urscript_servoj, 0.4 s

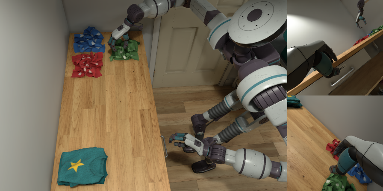R joints 70 85 -42 113 75 -57 20, 658 -481 986, 0 0 -100, 99 17 0, 50, tips 22 23 153, 30 93 155, 6 93 155. L joints -15 41 -5 135 32 4 -8, 435 171 800, 67 -39 -64, -55 32 -77, 30, tips 22 -33 153, 30 -83 155, 6 -83 154. Torso joints 426. Base. Camera 800 720 2019, -17 -59 -79, -98 20 5
servoj([1.2236, 1.4842, -0.7258, 1.9778, 1.3048, -0.9921, 0.3502]) # right
rq_move(149) # right
set_thumb([0.022, 0.023, 0.153]) # right
set_index([0.030, 0.093, 0.155]) # right
set_middle([0.006, 0.093, 0.155]) # right
servoj([-0.2558, 0.7114, -0.0854, 2.3586, 0.5639, 0.0688, -0.1321]) # left
rq_move(191) # left
set_thumb([0.022, -0.033, 0.153]) # left
set_index([0.030, -0.083, 0.155]) # left
set_middle([0.006, -0.083, 0.154]) # left
set_torso([0.426])
set_base([0.000, 0.000, 0.0000])

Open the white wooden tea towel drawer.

servoj([1.2228, 1.4856, -0.7262, 1.9773, 1.3062, -0.9905, 0.3489]) # right
servoj([-0.2534, 0.6097, -0.0930, 2.3330, 0.5313, 0.0540, -0.1683]) # left
set_thumb([0.021, -0.034, 0.153]) # left
set_base([0.000, 0.000, 0.0002])
